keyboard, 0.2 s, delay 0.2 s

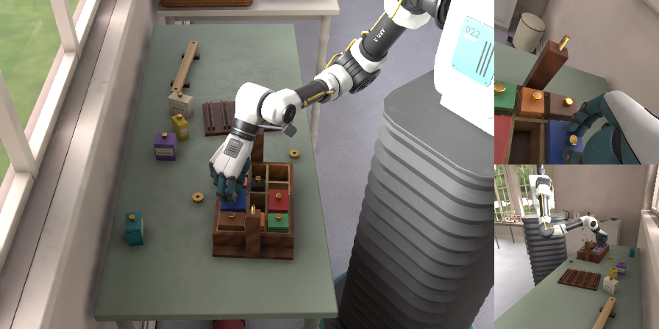R -31 937 862, -4 100 -6, -52 -7 -85, 21, tips 15 29 124, 24 65 126, 7 65 125, -10 39 65, -22 38 58. Base. Camera 1030, 0 70 71, 100 0 0

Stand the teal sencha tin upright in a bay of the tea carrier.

> a38 r7 s10 i1 q1 j1 x1 little 0 1 1
